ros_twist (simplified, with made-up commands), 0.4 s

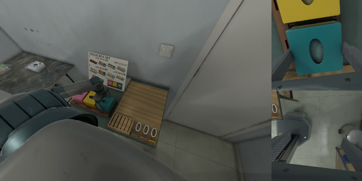R 352 -328 551, 0 0 -100, 0 -100 0, 128. L 355 485 60, 0 0 -100, 98 19 0, 114. Base. Camera 116 39 838, 50 30 -81, 52 -86 0

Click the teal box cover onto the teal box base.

right_twist: {linear: {x: -0.001, y: -0.001, z: 0.000}, angular: {x: 0.00, y: 0.00, z: 0.00}}
right_gripper: {position: 0.128}
left_twist: {linear: {x: 0.000, y: 0.000, z: 0.000}, angular: {x: 0.00, y: 0.00, z: 0.00}}
left_gripper: {position: 0.126}
cmd_vel: {linear: {x: 0.000, y: 0.000}, angular: {z: 0.000}}
